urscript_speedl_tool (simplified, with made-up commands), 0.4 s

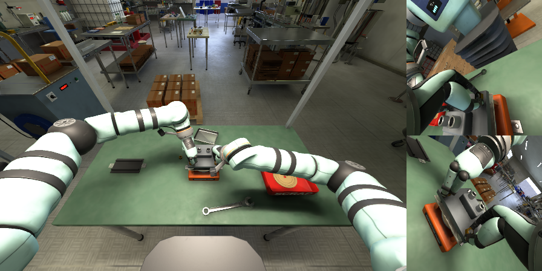R 55 478 300, 0 100 0, -33 0 94, 5, tips 13 27 104, 13 51 105, 5 38 52. L -49 478 300, 1 100 -1, -53 1 85, 5, tips 12 -28 104, 13 -52 105, 5 -38 52. Base. Head 0 42. Camera 598, 0 73 69, 100 0 0

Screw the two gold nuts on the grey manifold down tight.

right: speedl(in_tool([0.001, -0.002, 0.001, -0.02, -0.01, 1.07]), a=5)
right: rq_move(255)
right: set_thumb([0.000, 0.000, 0.000])
right: set_index([0.000, 0.000, 0.000])
right: set_middle([0.000, 0.000, 0.000])
left: speedl(in_tool([0.000, 0.002, 0.000, 0.00, 0.01, 1.16]), a=5)
left: rq_move(255)
left: set_thumb([0.000, 0.000, 0.000])
left: set_index([0.000, 0.000, 0.000])
left: set_middle([0.000, 0.000, 0.000])
set_base([0.000, 0.000, 0.000])
set_head([0.00, 0.00])
